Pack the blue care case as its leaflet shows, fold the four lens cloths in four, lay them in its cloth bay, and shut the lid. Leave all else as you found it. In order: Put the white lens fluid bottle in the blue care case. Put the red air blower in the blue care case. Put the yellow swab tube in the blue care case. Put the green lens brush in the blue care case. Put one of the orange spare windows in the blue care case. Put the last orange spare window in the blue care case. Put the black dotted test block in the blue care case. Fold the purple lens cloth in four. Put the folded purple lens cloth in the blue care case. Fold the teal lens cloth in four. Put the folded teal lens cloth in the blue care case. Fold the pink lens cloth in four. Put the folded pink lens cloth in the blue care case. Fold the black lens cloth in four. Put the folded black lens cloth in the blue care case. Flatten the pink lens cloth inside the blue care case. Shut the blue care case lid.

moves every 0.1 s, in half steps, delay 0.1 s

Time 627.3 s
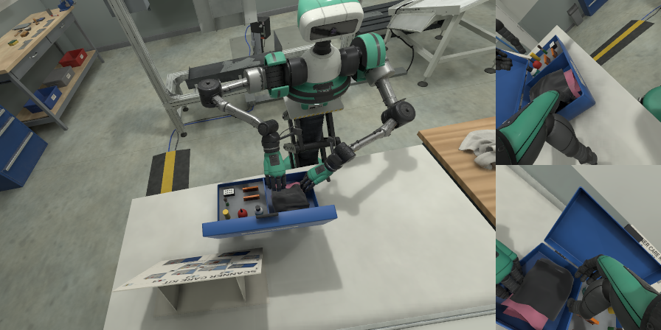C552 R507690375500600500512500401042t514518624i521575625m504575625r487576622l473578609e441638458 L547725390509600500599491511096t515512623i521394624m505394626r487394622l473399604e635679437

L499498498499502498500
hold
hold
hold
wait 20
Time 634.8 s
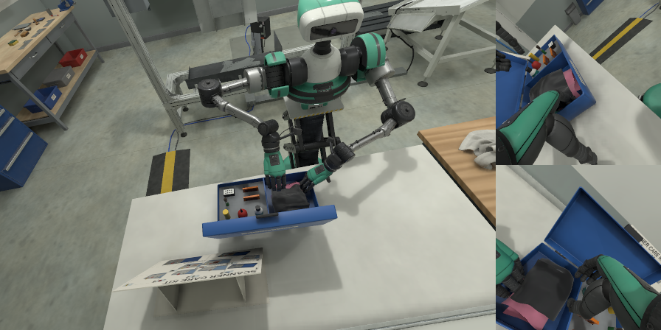C552 R507690375500600500512500401042t514518624i521575625m504575625r487576622l473578609e441638458 L546726390509600499599491510096t515512623i521394624m504394625r487394622l472397603e634679437

L499502508
L499502511
L499502511
L499502511
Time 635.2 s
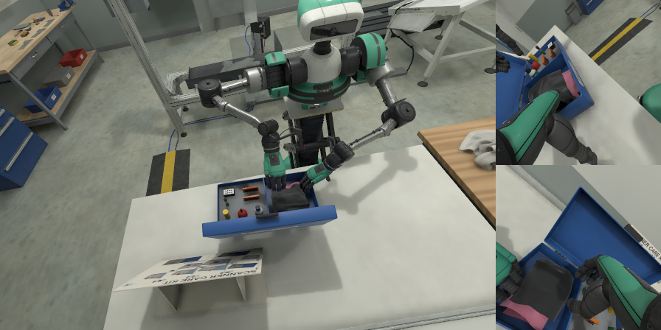C552 R507690375500600500512500401042t514518624i521575625m504575625r487576622l473578609e441638458 L546726391509600499599491510096t515512623i521394624m503393625r487394622l472397603e635679437

L499502511m502500500
L499502511
L501502507
Lm502501501
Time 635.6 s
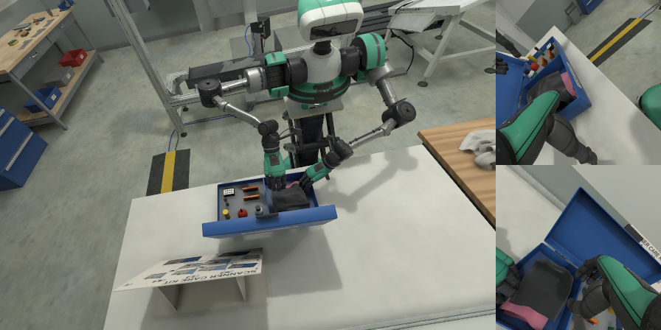C552 R507690375500600500512500401042t514518624i521575625m504575625r487576622l473578609e441638458 L546726393510600499599491511096t515512623i521394624m503392625r487394622l472397603e636680437

hold
hold
hold
Lm502502500
hold
Lm502503500
hold
hold
hold
Lm501503501
hold
hold
hold
hold
hold
hold
hold
hold
Lm500503501
hold
hold
hold
hold
Lm501504501
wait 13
Lm501503500
hold
hold
hold
hold
hold
hold
hold
hold
hold
Lm500503501
hold
hold
hold
hold
Lm501503501
hold
hold
hold
hold
hold
L501502504
L501502507
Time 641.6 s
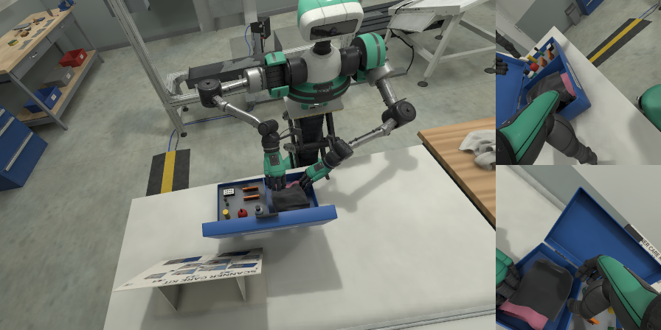C552 R507690375500600500512500401042t514518624i521575625m504575625r487576622l473578609e441638458 L546726393509600499599491510096t515512623i521394624m504394625r487394622l472397603e636680437

L501502510
L502502511
L502502511e506494498
L501502510
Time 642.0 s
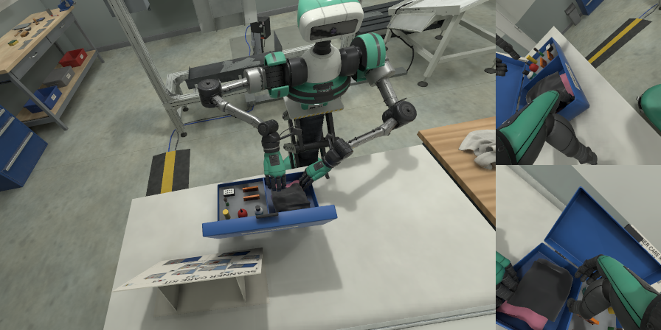C552 R507690375500600500512500401042t514518624i521575625m504575625r487576622l473578609e441638458 L546726395509600499599491510096t515512623i521394624m503394626r487394622l472397603e637679438

L501502507
hold
Lm502501500
hold
hold
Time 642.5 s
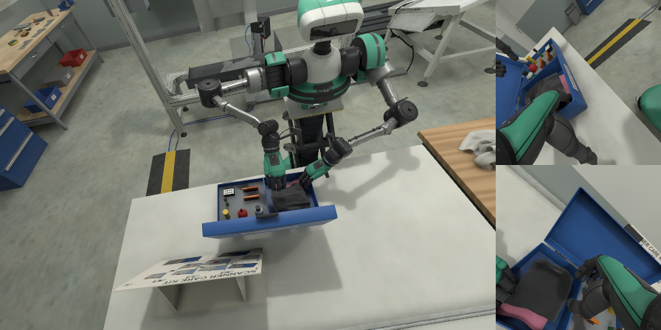C552 R507690375500600500512500401042t514518624i521575625m504575625r487576622l473578609e440638458 L546726396509600499599491510096t515512623i521394624m504395625r487394622l472397603e638679438

L501494502
L504488502m502500501
L506482500
L507480499m499499500
L507480499
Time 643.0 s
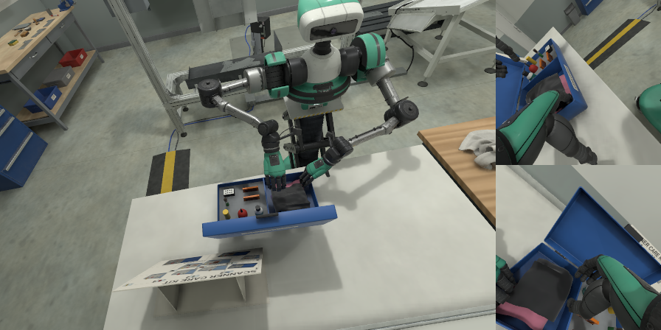C552 R507690375500600500512500401042t514518624i521575625m504575625r487576622l473578609e440638458 L547723396510600499599490510096t515512623i521394624m506395626r487394622l472397603e638678437

L506482498m499499499
L504482499
L503480497
L503480497
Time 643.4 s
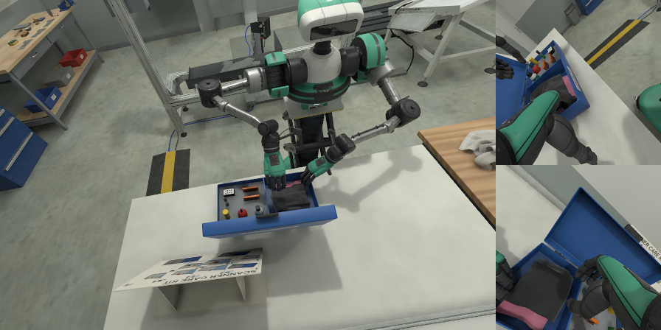C552 R507690375500600500512500401042t514518624i521575625m504575625r487576622l473578609e440638458 L548720396510599499599490510096t515512623i521394624m504394625r487394622l472397603e639677437

L503482497
hold
hold
hold
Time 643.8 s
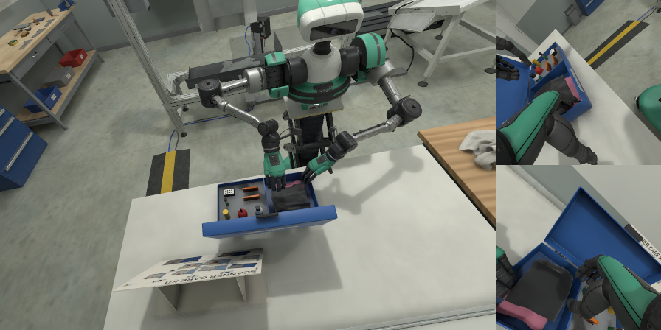C552 R507690375500600500512500401042t514518624i521575625m504575625r487576622l473578609e440638458 L549717395510599499599490510096t515512623i521394624m504394625r487394622l472397603e639676437

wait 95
R497486497t501495500i500505500m500506500r500505500l500505500 L500494500
R496472493t501490500i500510500m500510500r500510500l500508500 L501488502
R492454488 L501482502
R490446485500502500500 L503478500501500502500
